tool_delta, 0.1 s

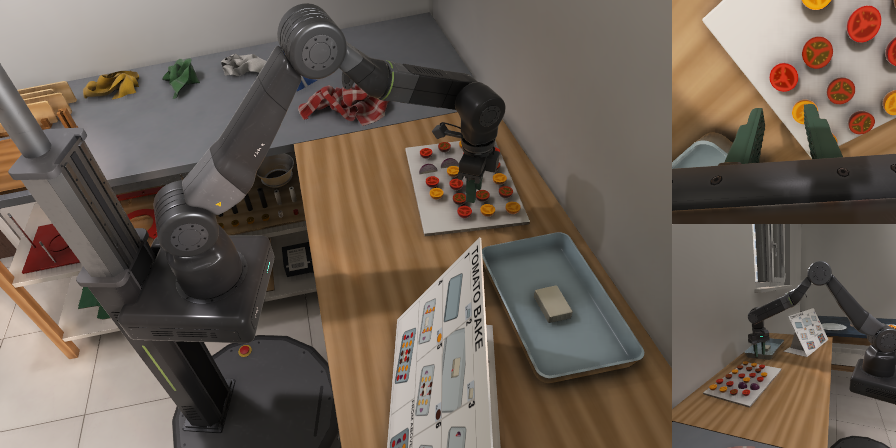R 214 837 897, 0 100 0, 45 0 89, 36. Base. Camera 938, -9 71 70, 99 13 0

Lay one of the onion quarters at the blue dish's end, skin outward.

R540534501500500478500 B500500500
